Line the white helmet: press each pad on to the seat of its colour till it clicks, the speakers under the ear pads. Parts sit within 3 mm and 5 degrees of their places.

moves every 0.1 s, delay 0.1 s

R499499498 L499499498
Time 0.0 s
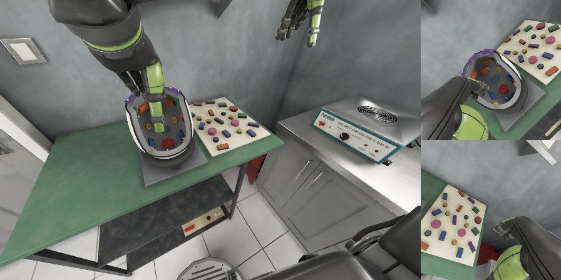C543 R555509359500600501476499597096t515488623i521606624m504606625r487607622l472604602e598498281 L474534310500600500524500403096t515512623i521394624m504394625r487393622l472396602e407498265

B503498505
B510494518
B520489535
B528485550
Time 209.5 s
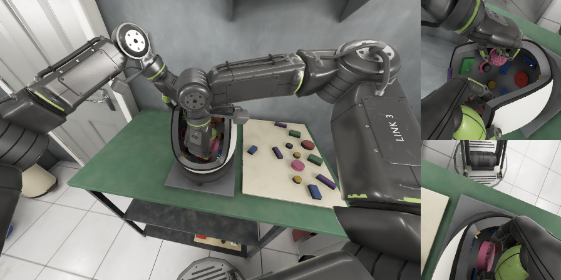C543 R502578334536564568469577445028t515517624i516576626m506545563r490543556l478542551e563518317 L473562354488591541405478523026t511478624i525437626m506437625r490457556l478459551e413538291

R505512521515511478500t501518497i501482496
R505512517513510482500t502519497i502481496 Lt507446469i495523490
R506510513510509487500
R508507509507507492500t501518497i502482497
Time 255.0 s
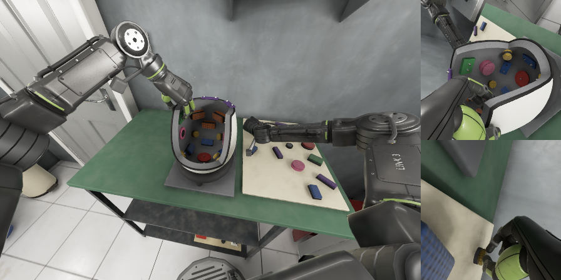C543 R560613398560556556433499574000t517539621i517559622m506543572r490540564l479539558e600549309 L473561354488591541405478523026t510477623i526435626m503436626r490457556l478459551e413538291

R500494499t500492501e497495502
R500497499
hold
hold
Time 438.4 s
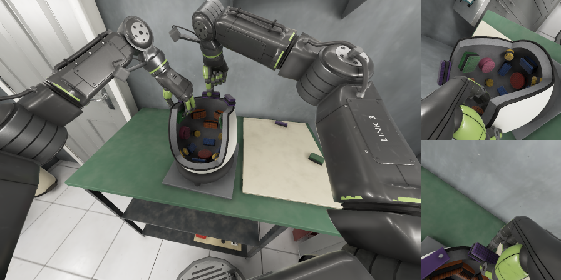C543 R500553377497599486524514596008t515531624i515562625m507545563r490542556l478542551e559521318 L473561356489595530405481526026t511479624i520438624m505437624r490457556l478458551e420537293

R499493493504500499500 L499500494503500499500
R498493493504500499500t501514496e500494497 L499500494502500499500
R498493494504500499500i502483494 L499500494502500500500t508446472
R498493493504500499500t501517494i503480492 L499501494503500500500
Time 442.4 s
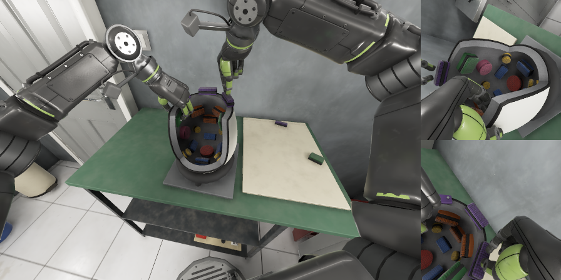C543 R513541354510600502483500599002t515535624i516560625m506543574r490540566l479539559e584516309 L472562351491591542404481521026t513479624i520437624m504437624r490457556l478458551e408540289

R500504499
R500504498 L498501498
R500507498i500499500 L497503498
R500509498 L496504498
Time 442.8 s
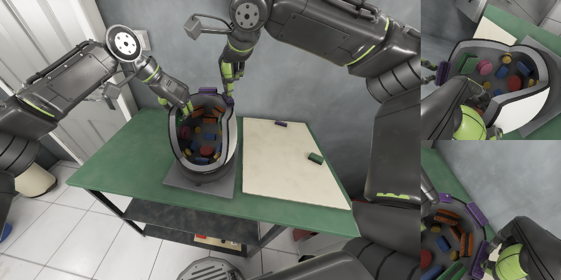C543 R514542354509600503483499599002t515534624i516560625m506543574r490540566l479539560e585516309 L472562351491590542404481521026t512479624i520437624m504437624r490457556l478458551e408540289

R500511499t500501500 L495505498
R500513499t500506498i501495498r500500499l500500499 L494507498t506447472i500524489m501523486
R501515500t501514495i502488495m500500497r500500497l500500498 L493508498
Rt502521492i503481492l501500497
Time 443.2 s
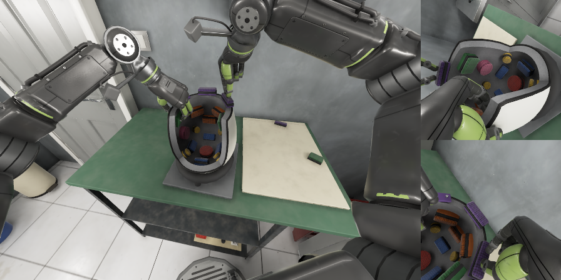C543 R513543355508600504483497598001t515535624i516559625m506543574r490540566l479539560e585517310 L471562352492590543404482521026t512478624i519437624m504437624r490457556l478458551e407541290

R500514498t503524489i505476489m500500497r500500497 Lt510446471i500524490m500524488
Rt504530483i506472483m500500497r500500497l501501497
Ri506472483m500500497r500500497
Rt504527485i505475485m500500497r500500497l500500498
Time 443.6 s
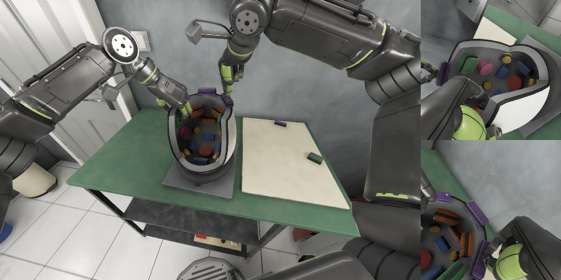C543 R513543355508600504483498598000t515543621i517552622m507543570r490540562l479539556e585518310 L471562352492590543404482521026t511477624i517436624m506436624r490457556l478458551e406541290

R500509500499500499500t504523488i504478488l500500499 L496506502
R500502499500500499500t503512495i502489495m500500501r500500501l501500501 L500503503
R499497498500500500500t502494501i499505501m500501503r500501504l500500503 L502500503
R499496498t501486503i498513503m500501504r500500504 L501500502500500500500
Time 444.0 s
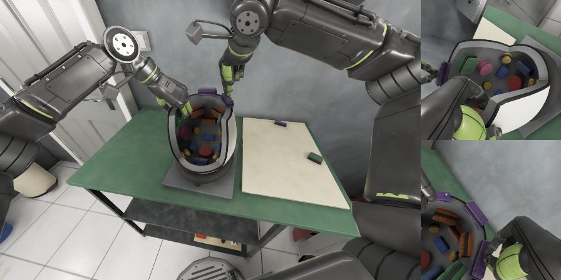C543 R514543355509600504483498599000t514543621i518552622m507544568r490540560l479540555e585518310 L471561352492590542404481522026t512478624i517436624m506436624r490457556l478458551e407541290

R500497498501500500500t500486503i498512503m500501503r500499503l500500503
Rr500500502
R500498498i499504501m500500502r500500502l500500502
R502498499501499499500t500497501i499502500 L500500499
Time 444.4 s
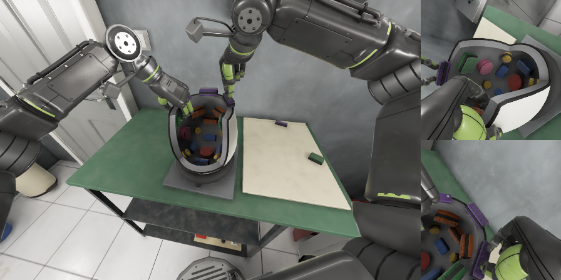C543 R514543354508600505483497598008t515531624i516563625m507545572r490540565l479539558e586517309 L472561351492591542404481522026t512478624i517436624m506436624r490457556l478458551e408541290

R508495500503497498500
R517495501505495496500t500492500i500508500m500499501e514500492
R526502501506493494500t500481500i500520500
R535512500506491493500t500481500i500519500
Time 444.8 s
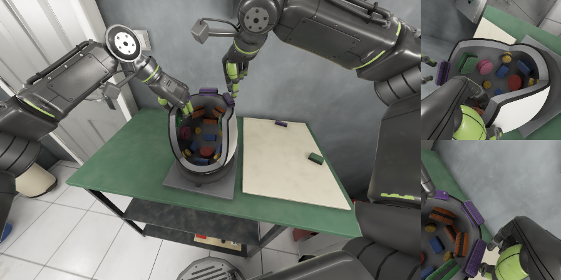C543 R518541355512599509479493597014t515527625i515566626m507544574r490540566l478539559e589517307 L472562351492591542404481522026t512478624i517437624m506436624r490457556l478458551e408541289

R542522501506488492500 Li503525489m499525486
R547528500506487491500
R550532499506488492500
R550534499505489493500 Lm501524487
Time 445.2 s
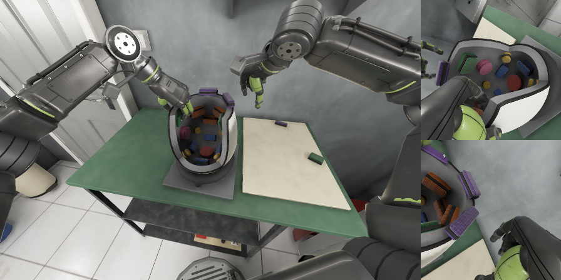C543 R536550356521595521462488592041t515508625i515585626m507544574r490540566l478539559e605527299 L472562351492591542404481522026t511478624i515437624m503437624r490457556l478458551e408541290

R549534498505491493500
R549534498506492493500
R549534497506493494500
R549534495506495494500
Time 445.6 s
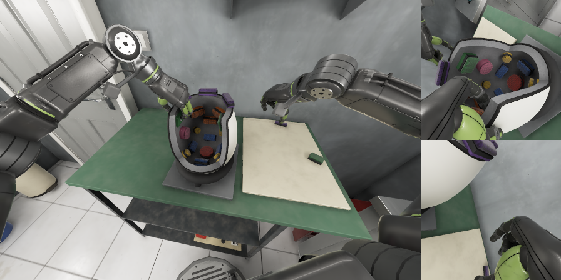C543 R558565356528590533447486584042t515508625i515585626m507544574r490540566l478539559e622543282 L471562352492591542404481522026t512478624i517437624m507436624r490457556l478458551e408541290

R549533494507496493500
R549533494508497492500e511523450 Lt505464487i503516494m499516493
R549533493508497491500 Lt501493499i501503499m500503499
R548532492508497490500 Lt500502500i499498500m500499500
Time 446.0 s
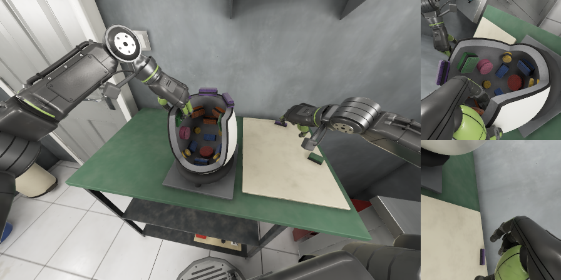C543 R580581355535583544440483578042t515508625i515585626m507544574r490540566l478539559e629555260 L471562352492590542404481522026t512478624i518437624m507436624r490457556l478458551e408541290

R549533491508497487500 Lt499503499i497496500m500496500
R547532490508496486500e498511462 Lt500506499i499491501m500491500r500501501l500501501
R543529489507495485500 Lt502506500i501489501m500489501r500501502
R536526490505495486500 Lt502503501i503492501r500502506l500501504
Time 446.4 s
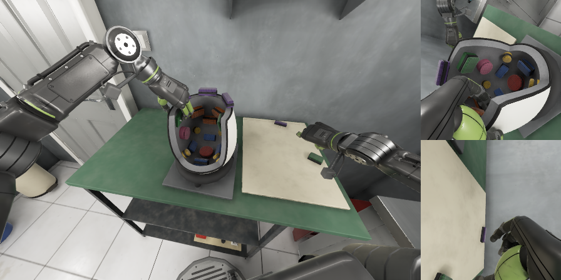C543 R602595352546570555433486573042t515508625i515585626m507544574r490540566l478539559e630561240 L471562352492590542404481522035t512483624i518433624m506432624r490457556l478459551e408541290

R527524492503496488500 Lt502499501r500501504l501501504
R518520494502497491500 Lt501497500i502498500l501501506
R508514497 Lt501497500i503499500r500502503
R501509498501500499500 Lr500502503l500501504
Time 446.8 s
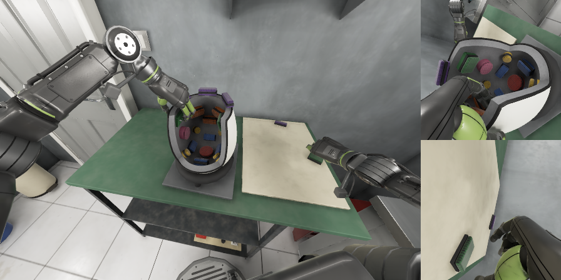C543 R615605350554557562427495568042t515508625i515585626m507544574r490540566l478539559e628562233 L471562352492590542404481522045t514485624i521425625m506424625r490459561l479460555e408541290

Lr500501503l500500502
Lr500500502
hold
R499499499 Lr500499501
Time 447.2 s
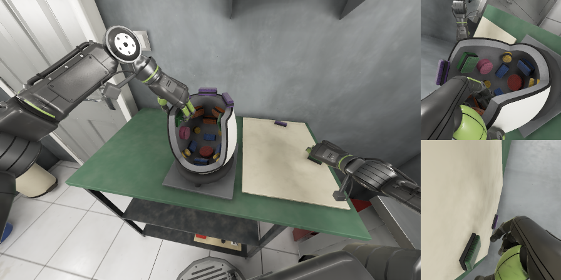C543 R616608349555556562427495568042t515508625i515585626m507544574r490540566l478539559e628564232 L471562352492590542404481522044t515483624i524424625m506424625r490461565l478461559e408541290

R499501499 L500497498r500499501
R499507500 L500491495e500492499
R499511499 L500486493
R499511499 L500485492
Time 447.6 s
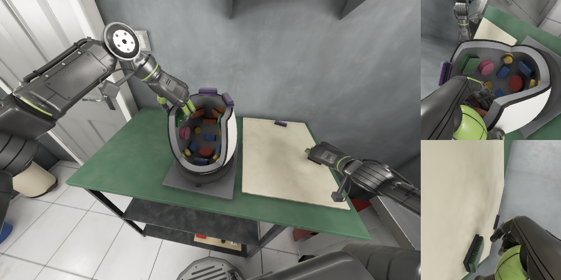C543 R616611350555556562427495568042t515508625i515585626m507544574r490540566l478539559e628565232 L471560351492590542404481522044t515483624i524424625m506424625r490460566l479461559e408540290

R499509499t500501500i500498500 L500487492500500499500
R499506499t501514499i501485499m500500498r500500499l500500499 L498489495498498494500
R499504498t500506500i500496500m499500500r499500500l501500500 L495493498495496487500
Ri500495500 L492497501493495481500
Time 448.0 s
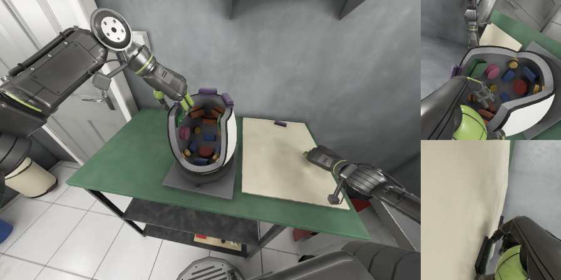C543 R616615350555556562427495568033t515513625i515579625m507544573r490540565l478539559e627568233 L471555349497592540403488520044t515483624i524424625m506424625r490460566l479461559e406538289

Rt501515498i501483497m499500500 L489498503491495476500
Rt504537490i505461488m500500497r500500497l500500498 L489499504490495472500
R499498499t507555477i509448474 L490499505489495470500e487530493
R500495499t506550480i507451478m501500497l501500497 L490499505488495470500e491530494
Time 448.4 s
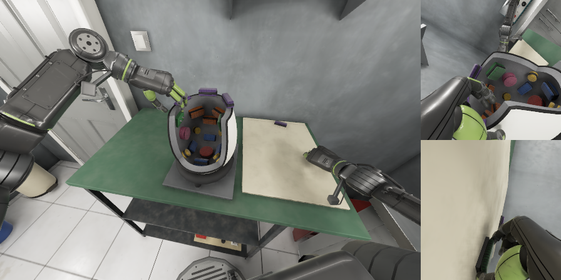C543 R616615350555556562427495568031t515515624i516577625m506544572r490540564l479539558e628569233 L469554350530592527405527512044t515483624i524424625m506424625r490460566l479461559e401549287

R500490499t505546483i505454481m501500497r500500497l501501498 L490499505487496471500
R499485500500501500500t503534489i505458487m500500497l501501498 L488500505487496471500
R499485499t502524494i504465492m500500497r500500497l500500498 L486502506486495471500
R499491499500500500500t502516497i500473495m500500497r500501497l500500498 L485505507484496473500
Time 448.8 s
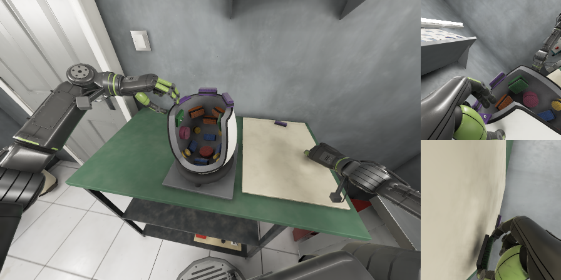C543 R616611350555556562428495569028t514518624i520580625m506544568r490540561l479540555e628566233 L466553352566574514426567496044t515483624i524424625m506424625r490460566l479461559e398563284

Rt504511499i496481497m500500497l500500498 L484508507483497474500t500490500i500509500m500509500
Rt504510499i498487498m500500497r500501497l500501498 L484514506482497477500t500488500i500511500m500512500e510534495
Rt502509499i499491499m500500497l500501498 L484519505483498481500t500488500i500512500m500512500e513533495
R500498498i500492499m500501498r500501498l500501498 L486520504485499484500t500491500i500505500m500505500e513527496
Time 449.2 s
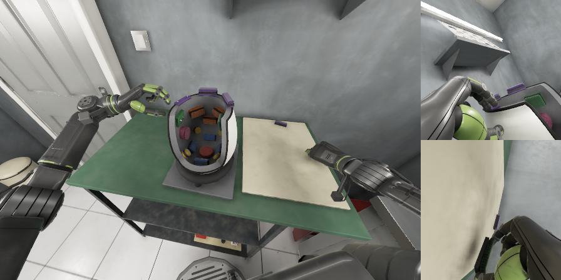C543 R616610350555556562427495569032t517512624i515576625m506544565r490541558l478541553e628565233 L460558355588547502456585472026t515474624i524433625m506433625r490460566l479461559e400578281

Rt500516498i501486498r500502499 L492516502489500489500t500497500i500505500m500505500
Rt501523496i503479495m500501500 L501509499494500494500t500497500
Rt501527495i503475494 L506503497t501493498i499505499m500505498
L504501497t500498500i500501500m500501500
